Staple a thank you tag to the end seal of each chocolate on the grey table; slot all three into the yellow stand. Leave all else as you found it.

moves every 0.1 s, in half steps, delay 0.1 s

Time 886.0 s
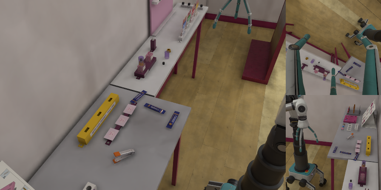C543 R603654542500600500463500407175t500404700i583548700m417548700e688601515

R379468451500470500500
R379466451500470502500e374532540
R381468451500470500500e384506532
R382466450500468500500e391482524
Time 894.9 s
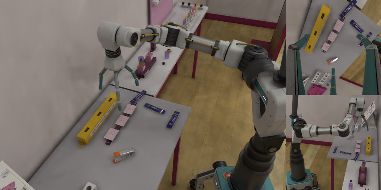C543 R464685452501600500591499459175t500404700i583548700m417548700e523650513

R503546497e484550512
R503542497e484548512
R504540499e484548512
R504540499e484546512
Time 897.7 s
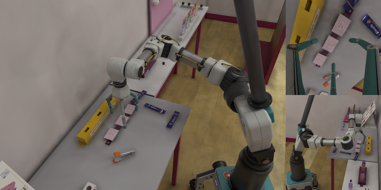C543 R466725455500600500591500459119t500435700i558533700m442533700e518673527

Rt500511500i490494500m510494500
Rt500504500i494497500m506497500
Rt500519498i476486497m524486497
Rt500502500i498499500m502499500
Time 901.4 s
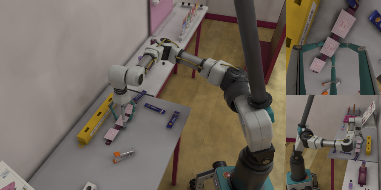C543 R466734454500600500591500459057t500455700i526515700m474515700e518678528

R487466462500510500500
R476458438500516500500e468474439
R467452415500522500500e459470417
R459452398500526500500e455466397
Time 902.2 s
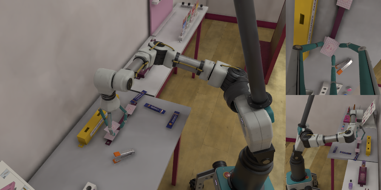C543 R455722431501600500581500441057t500455700i526515700m474515700e508669504

R457480378500530502500e482486365
R463492377498530502500e486496362
R469504380498530502500e492502361
R482524389498528502500e498512382
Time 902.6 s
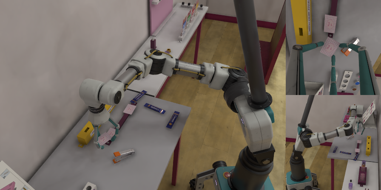C543 R447718410501600501568500427057t500455700i526515700m474515700e504665479

R495542403500526502500
R511554428500524502500
R522558452500520502500
R523546476498514500500
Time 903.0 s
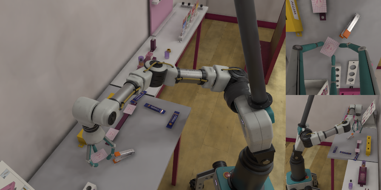C543 R445724392500600501556500417057t500455700i526515700m474515700e504667462

R521530493
R514514499
hold
hold
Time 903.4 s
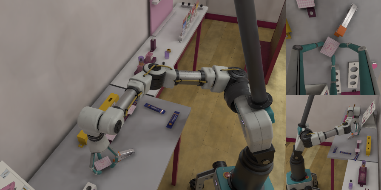C543 R448731390500600500550500414057t500455700i526515700m474515700e503671464

hold
R509500504
R516504509
R531508518502500502500
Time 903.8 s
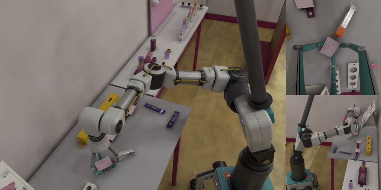C543 R449732390500600500550500414057t500455700i526515700m474515700e503671464

R544510523e496504546
R556510531e497504560
R563508535e501502567
R561506534e501502561
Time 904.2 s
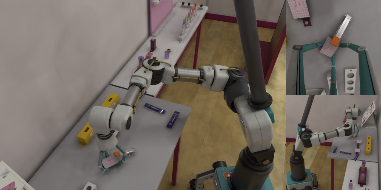C543 R456734394499600501550501414057t500455700i526515700m474515700e502672472

R556504529
R541504520
R528502514
R516498507
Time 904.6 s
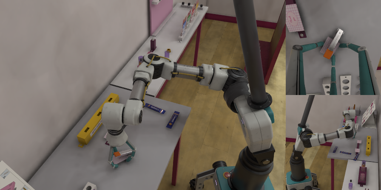C543 R465735400499600500550501414056t500455700i525515700m474515700e503671482

Rm502499499
hold
hold
Ri500499499m499500500
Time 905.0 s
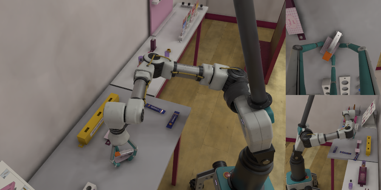C543 R466735400500600501550501414055t500455700i525515700m476514699e503672484

hold
Rt500503500i512507500m487507501
R502496498t500497500i517510501m483510501
R502492500t500492499i518511500m482511500
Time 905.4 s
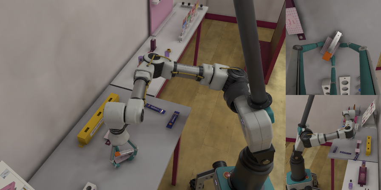C543 R466735400500600501550501414058t500456700i527515699m473515699e503672484

R504488499t500492500m487508500
R509474504i505503500m494503500
R519456510500498500500m499501500
R532440524500496500500
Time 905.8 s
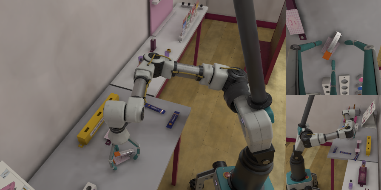C543 R467732401500600501551501414092t500448700i545526699m454527700e503671484

R544430541500492500500
R551428563500490500500e521466565
R551434583500488500500e526470582
R546446598500488500500e534474597
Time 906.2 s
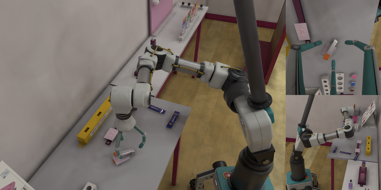C543 R474721409499600500555501416092t500448700i546526700m454527700e506666492

R537458613502488500500e544470605
R529470621502488498500e549478608
R523478624502488498500e550492606
R520486627502486498500e552508605
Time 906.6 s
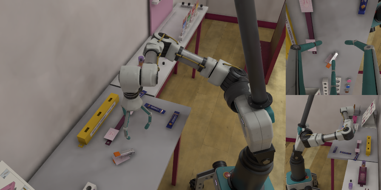C543 R480714429499600500561501420092t500448700i546526700m454527700e513660510

R516492628502486500500
R514496628502488500500
R512502628502488500500
R510508627502488500500
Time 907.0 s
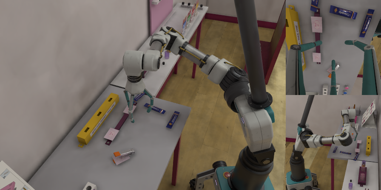C543 R482713451499600500567501425092t500448700i546526700m454527700e522662528

R508512627502486500500e568536587
R508514627502488500500e571534581
R508518627502488500500e574536576
R509524623500488500500e572542568
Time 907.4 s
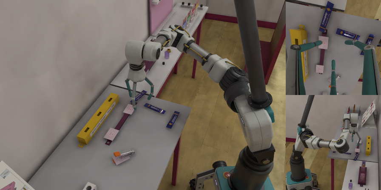C543 R483715471499600500572501430092t500448700i546526700m454527700e534668543

R510528621500488500500e573542562
R510532608502488500500e567540553
R510534590502490500500e559534542
R506532564e541526528
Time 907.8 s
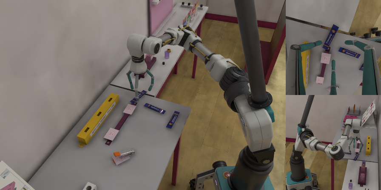C543 R484720493500600500576500436092t500448700i546526700m454527700e547674555

R504524538502496500500e526516517
R504516518
hold
hold
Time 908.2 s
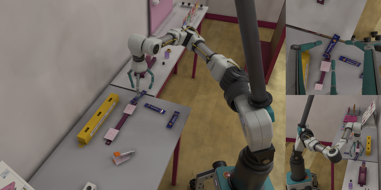C543 R485725502500600500579500438092t500448700i546526700m454527700e553678559

hold
hold
R502496498
hold
hold
R502496498
hold
R502496498
R502496498
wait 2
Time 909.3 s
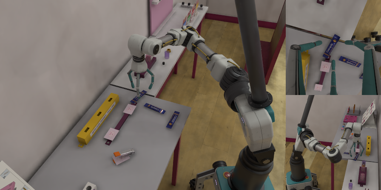C543 R485726502500600501579501438092t500448700i546526700m454527700e553678559

R502502498t500505500i495497500m505497500
R502508498t500511500i490495500m509494500
R502518498t500512500i490494500m510494500
R502528500t500512500i490494500m510494500
R502534498498498500500t500502500i498498500m503499500
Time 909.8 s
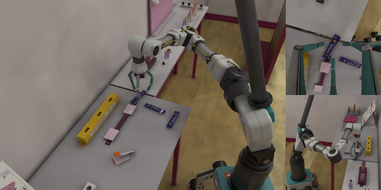C543 R485728502500600501579501438070t500460700i536521700m464521700e553678559

R500534498t500507498i491495498m509495498
R500526498t500504500i496498500m504498500
R502518498t500504499i496498499m504497499
R502508498t500508499i490495498m509494498
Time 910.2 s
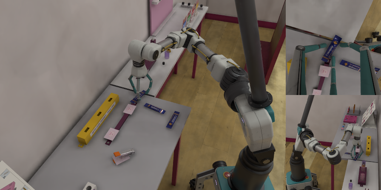C543 R485734502500600500579500439054t500467699i529517699m471517699e554681560

Rt500500501i500500501m500500501
R502500500t500498501i502501501
hold
Ri502501500m498501500
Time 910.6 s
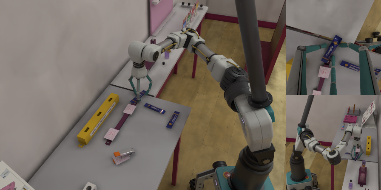C543 R485735502500600500579500439052t500467700i528516699m472516700e554681560

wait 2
Rt500504501i496498501m504498501
hold
Rt500505501i496498501m504497501
Rt500506500i495497501m505497501
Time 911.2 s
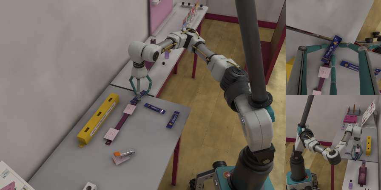C543 R485735502500600500579500439046t500470700i525515700m474515701e554681560

Rt500507499i495497500
Rt500507499i495497500m505497500
Rt500506499i494496499m505497499
Rt500506500i494495499m505497500
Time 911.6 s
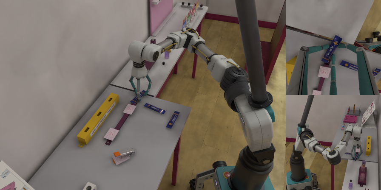C543 R485734502500600500579500439037t500477700i521513701m477513701e554681560

Rm503498500
Rt500506499i497496499m501498500
Rt500509498i499496499
Rt500510497m500498500
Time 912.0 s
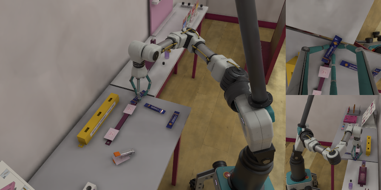C543 R485734502500600500579500439034t500477701i519512701m478513701e554681560

hold
R503498497
R503492497
R501484496
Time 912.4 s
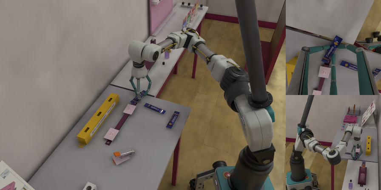C543 R485734502500600500579500439034t500479700i519513701m478514701e554681560

R496462491500502500500
R488442484500504500500t500507499
R475424469500506500500
R463418453502508500500e442458460
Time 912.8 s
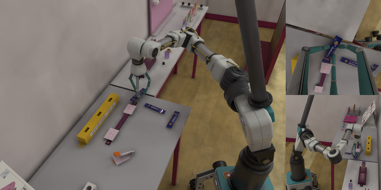C543 R484730501500600500578500438034t500479700i520514701m478515702e552680559

R448426434500508500500t500509498
R439436417500510500500t500510497m500497500
R434456404500510500500e420450426
R430468397500510502500e423450419
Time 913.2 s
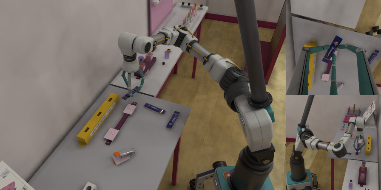C543 R474716489500600500575499434034t500480700i520514701m478515702e541672550

R431482392500510502500e423460413
R431490390500510502500e424474408
R432500388500510500500
R432506386500510502500
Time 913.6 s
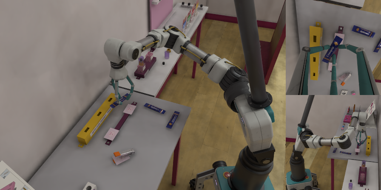C543 R461713471500600500571500429034t500480700i520514701m478516702e527664535

R436508385500510502500
R438512385500510502500e439502393
R441514382498510502500e444500387
R441518382498512502500e452502384
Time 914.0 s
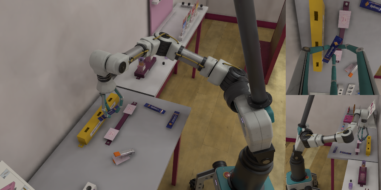C543 R450715451501600501566500425034t500480700i520514701m478516702e515663516

R445518381498512502500e454510377
R449522380500510502500e461512369
R453526379500510502500e468516366
R459526378500510502500e478516362
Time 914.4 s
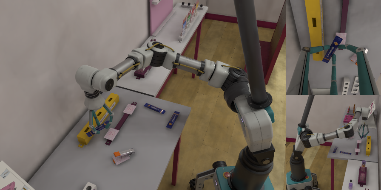C543 R440719430501600500561500421034t500480700i520514701m478516702e507663495

R468524376500510502500e487522359
R481526375500510502500e496522360
R500526381500510502500e502520379
R522522389498510502500e504516409
